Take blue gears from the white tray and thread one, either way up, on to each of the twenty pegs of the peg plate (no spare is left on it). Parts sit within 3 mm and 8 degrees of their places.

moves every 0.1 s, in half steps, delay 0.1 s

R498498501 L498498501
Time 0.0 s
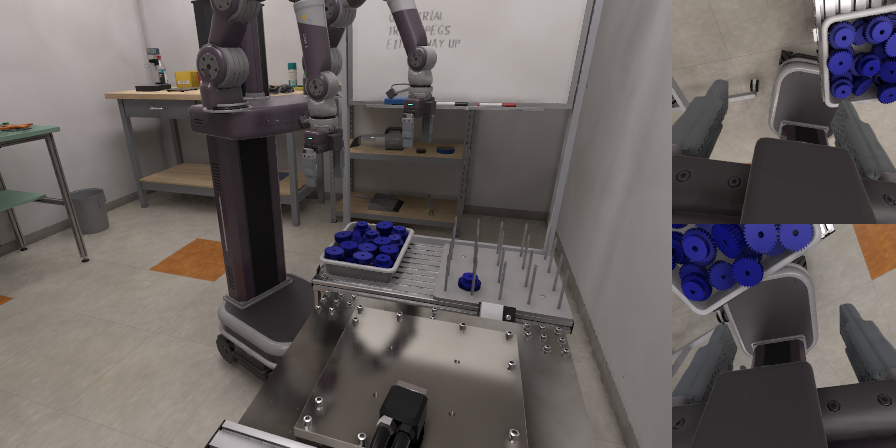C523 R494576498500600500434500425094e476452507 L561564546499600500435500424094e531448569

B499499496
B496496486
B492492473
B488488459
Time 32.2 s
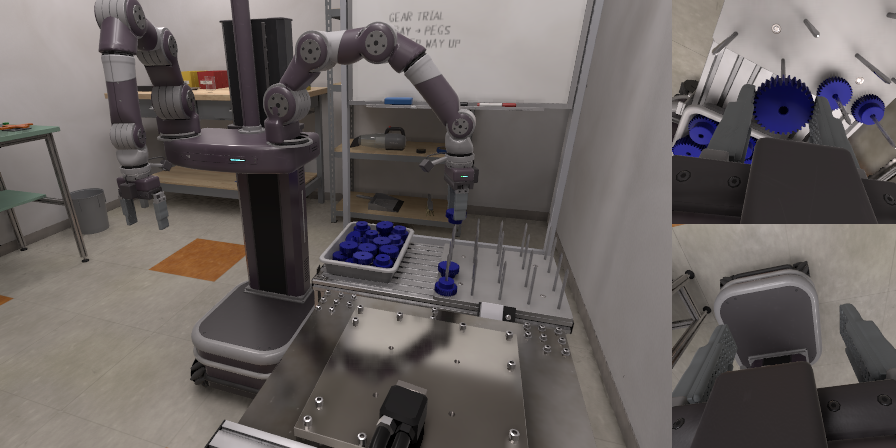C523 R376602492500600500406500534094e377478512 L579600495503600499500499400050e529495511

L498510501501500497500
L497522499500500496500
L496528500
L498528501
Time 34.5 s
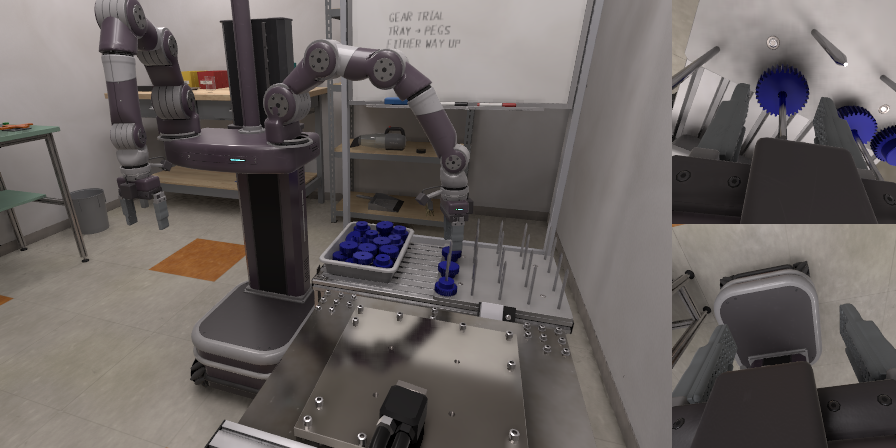C523 R376602492500600500406500534094e377478512 L579619495506600500501500400059e533507509

L444432537499492503500
L424462550500490504500
L413484555500490504497
L408496559502488504500
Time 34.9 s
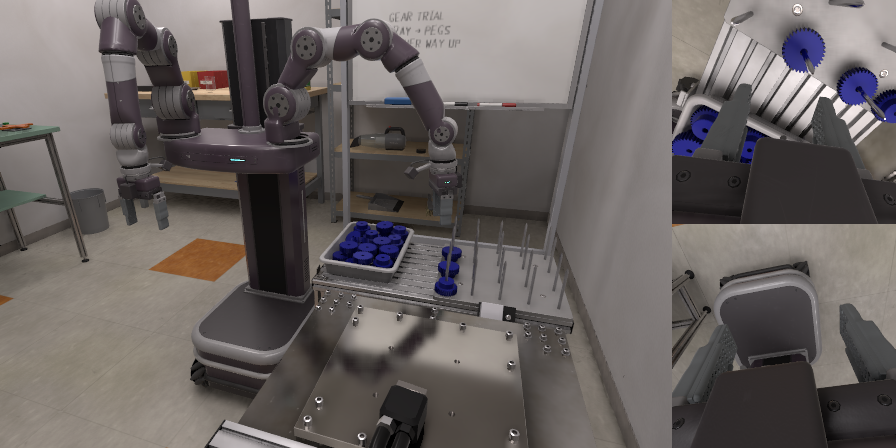C523 R376602492500600500406500534094e377478512 L569605501505600499505499400056e525492514

L406498560502488504500
L406498560500488504500
L406498560500488504495
L406498560500488504500
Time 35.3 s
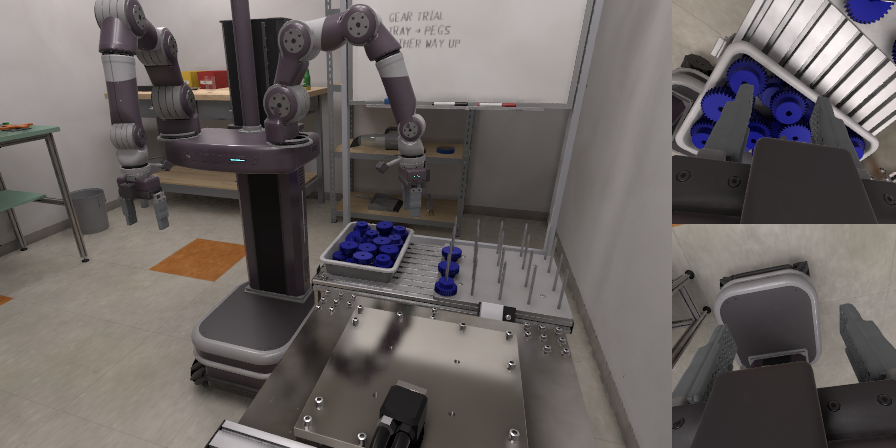C523 R376602492500600500406500534094e377478512 L550604512504600500513499401053e517484520

L408498559502488504500
L408498559502488504500
L411500556500488504497
L427500547500490504500e471492528
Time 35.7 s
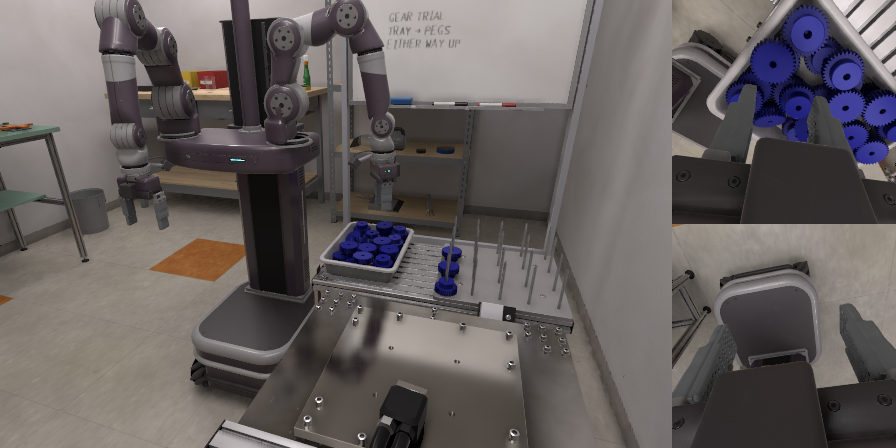C523 R376602492500600500406500534094e377478512 L532604524502600500521499402048e510479527

L447498534502494504500
L469498520
L488500507501498502500
hold
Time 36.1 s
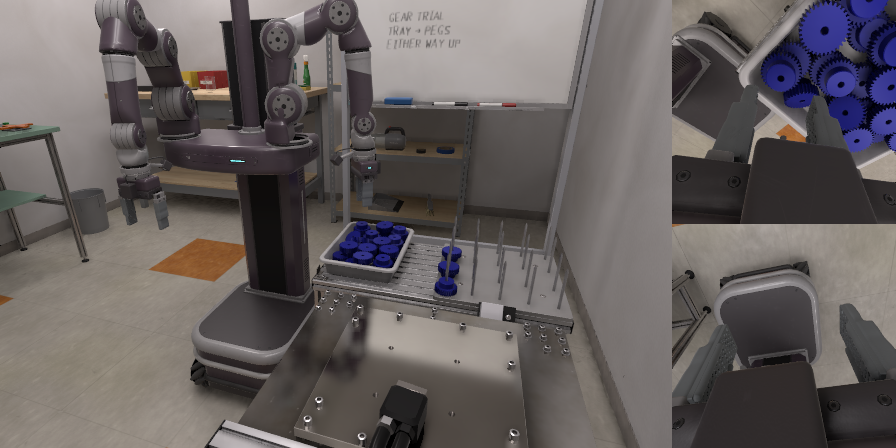C523 R376602492500600500406500534094e377478513 L520603531501600500526500403045e505478532

hold
Re499500498 L496518502e506518499
Re498500496 L494540501500500500497e511538500
L494554501
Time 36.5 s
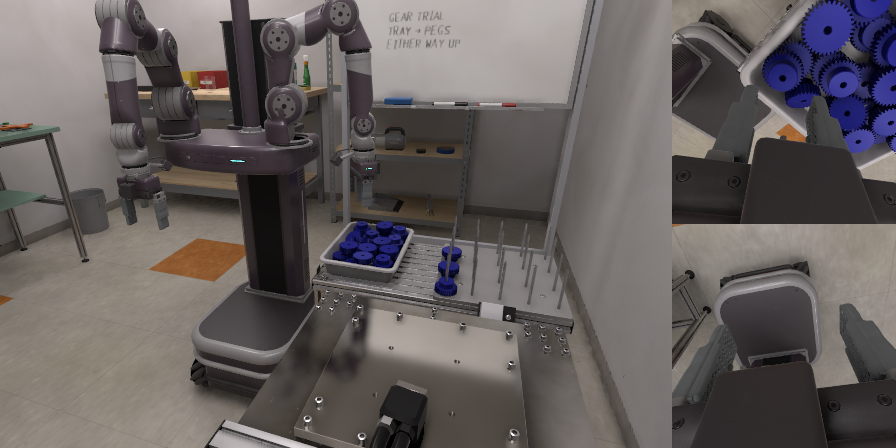C523 R376602492500600500406500534094e377478512 L520605531500600500526500404045e506479532

L494556501
L494548501
L496538500
L498530501
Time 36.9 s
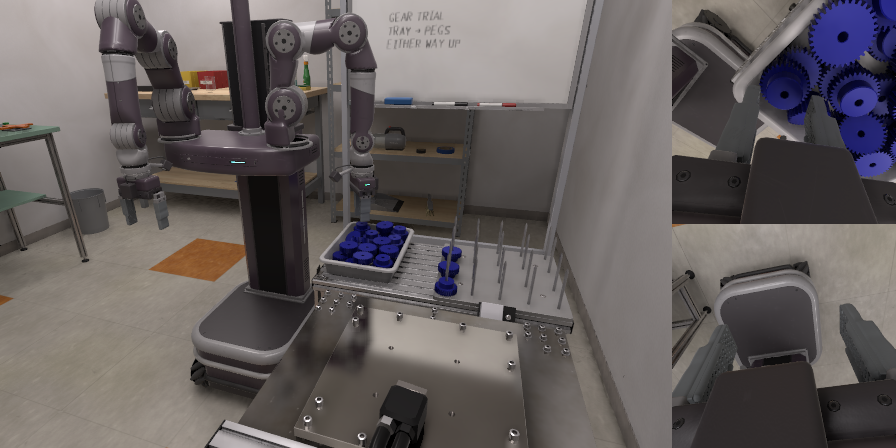C523 R376602492500600500406500534094e377478512 L519617531500600500526500404042e512490531

L498526501
L498516501
hold
hold
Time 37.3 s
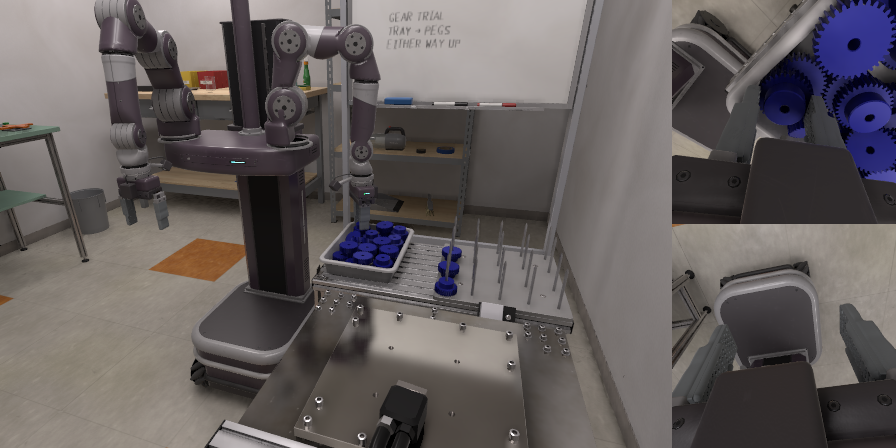C523 R376602492500600500406500534094e377478512 L519622531500600500526500404042e515495531

L500498500500500500483
hold
hold
hold
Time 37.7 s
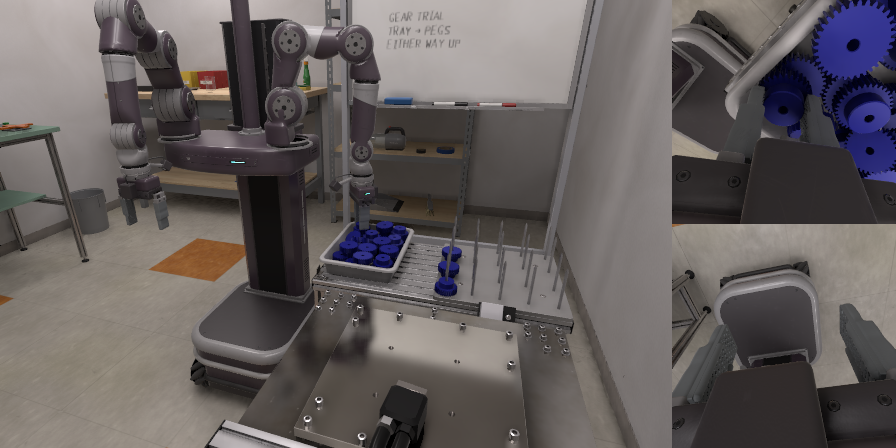C523 R376602492500600500406500534094e377478512 L519622531500600500526500404035e515495531

hold
hold
L498476501
Re501500502 L502450499e489452500
L517428495500502500500
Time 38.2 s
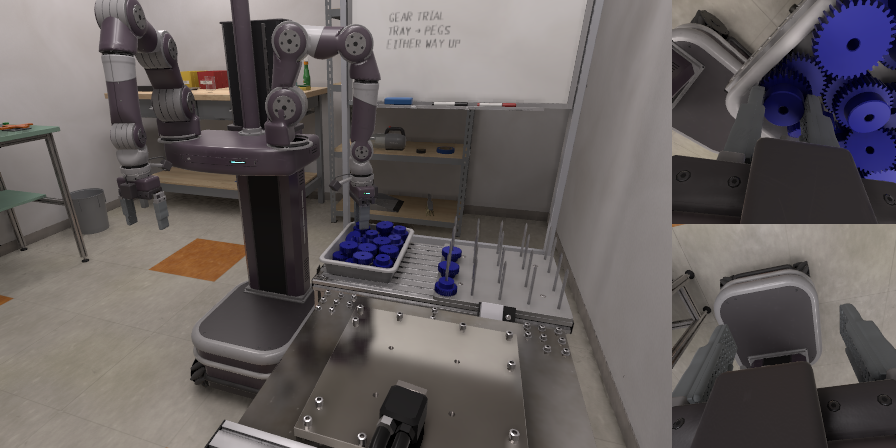C523 R376602492500600500406500534094e377478512 L519621531500600500526500404035e514494531

L539424490500506500500
L567444480500512500500
L590468472500514500500
L604480468500516500500
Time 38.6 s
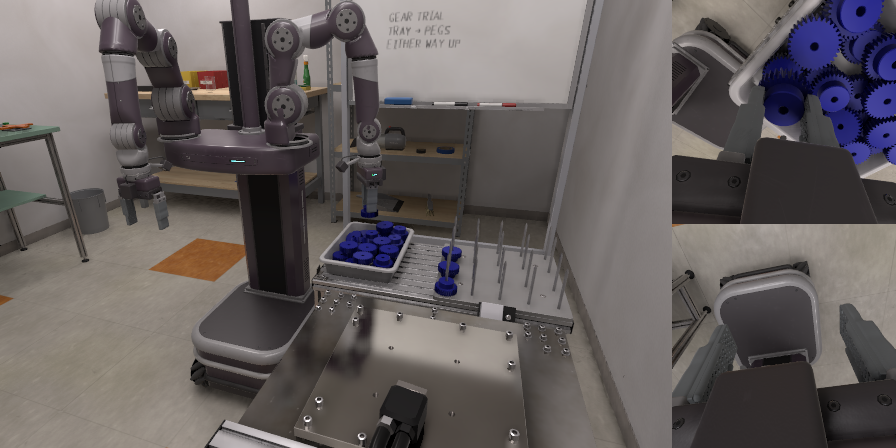C523 R376602492500600500406500534094e377478512 L527607529501600500522500403035e510482530

L608480467500516500500
L606480468500516500500
L604480468499516498500
L604480468499518498500
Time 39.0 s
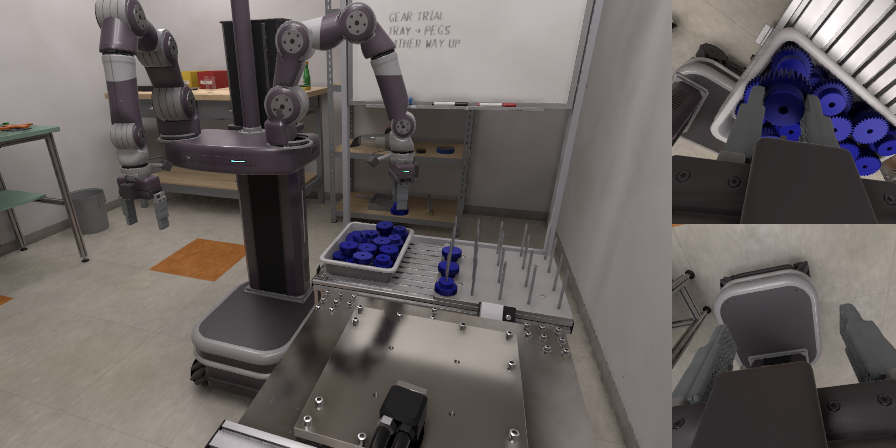C523 R376602492500600500406500534094e377478512 L549604522499600501511501401035e517484526

L605482470499516498500
L605488470499516498500
L601492472499516498500
L584496477499514498500
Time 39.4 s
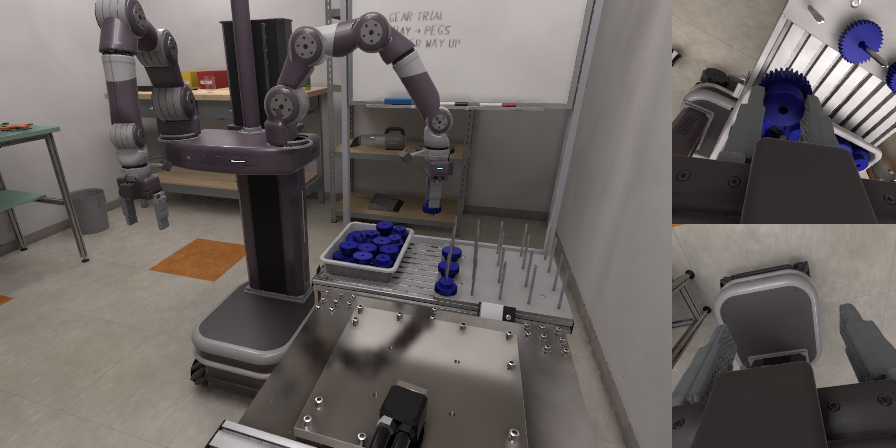C523 R376602492500600500406500534094e377478512 L571601516499600501499501400035e526490523

L561498485498508496500
L532498493498504496500
hold
Le516488497
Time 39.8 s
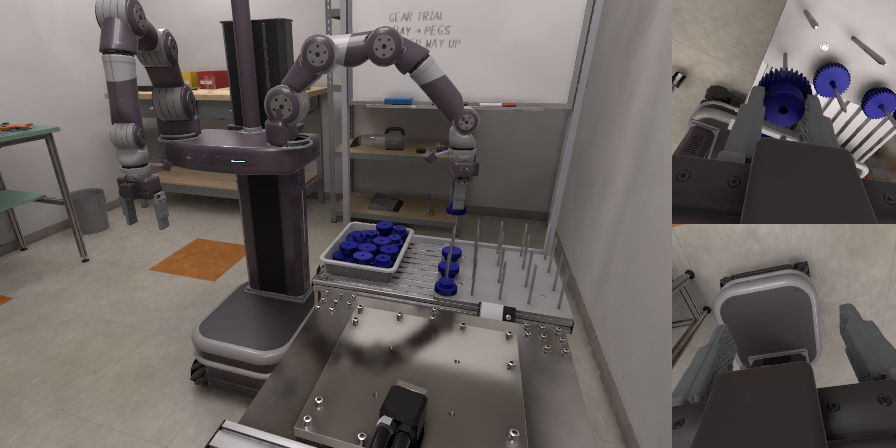C523 R376602492500600500406500534094e377478512 L584601512500600500492500400035e533497521

L498498501
hold
L498500501
L498510501
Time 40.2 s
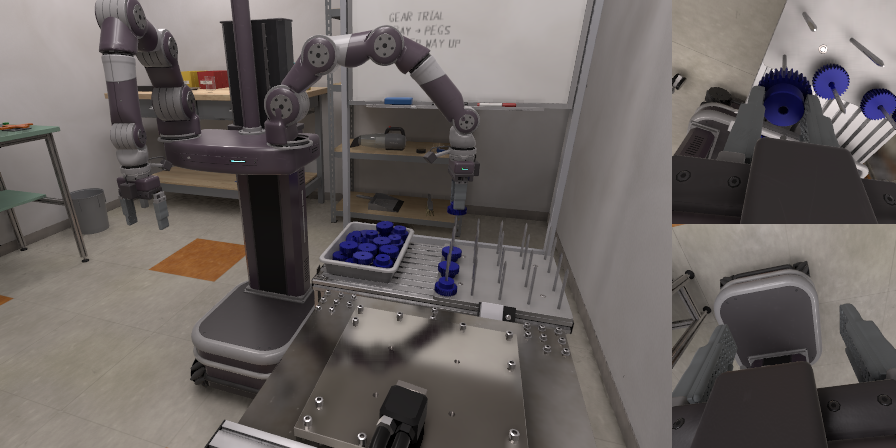C523 R376602492500600500406500534094e377478512 L584601512500600500492500400035e533496521

L500520500
L500526500
L500530500
L498544501
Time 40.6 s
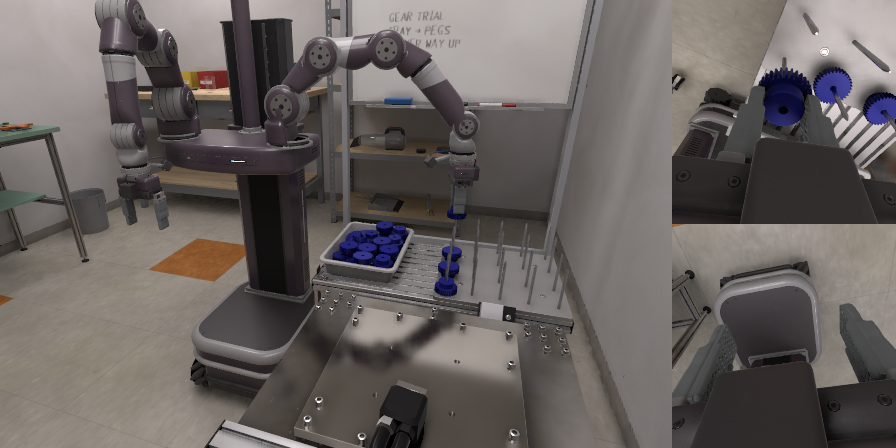C523 R376602492500600500406500534094e377478512 L585604512500600500492500400035e534499521

L498560501
L500578500
L500584500
L500570500
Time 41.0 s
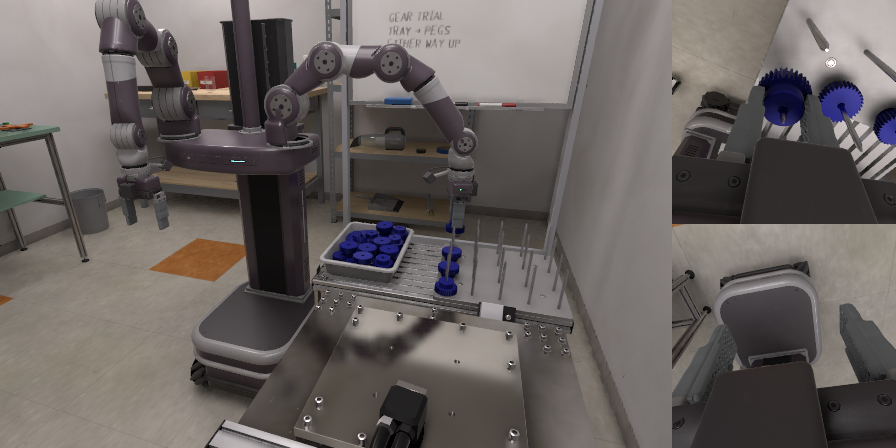C523 R376602492500600500406500534094e377478512 L584617512499600500492500400035e538508520

L500548500499500498510
L500522500499500498508
L498506501
hold
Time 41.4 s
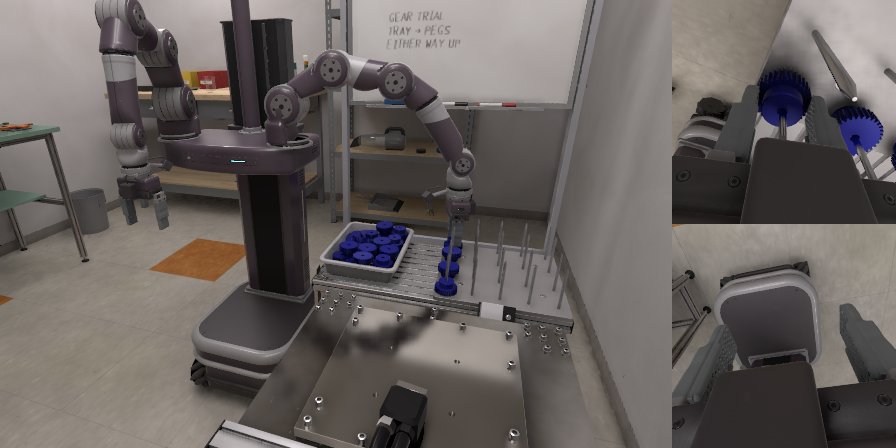C523 R376602492500600500406500534094e377478512 L585628512500600500492500400043e540517520

hold
hold
L498474501
L498446501
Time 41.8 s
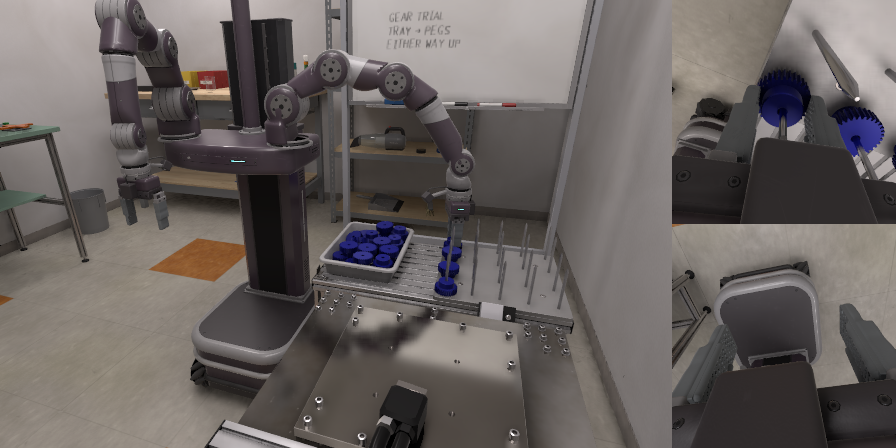C523 R376602492500600500406500534094e377478512 L584628512500600500492500400043e540517520

L498416501
L490406498501500502503
L465412493501496502500
L435432486501492502503
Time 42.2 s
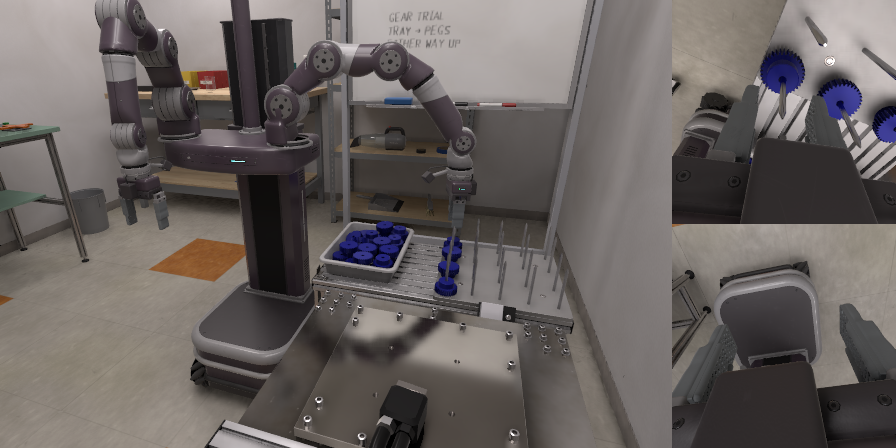C523 R376602492500600500406500534094e377478512 L583611512501600500492500400046e537505520

L411462482501488502500
L399486478501488502503
L395498478499486503500
L394498476499486503503
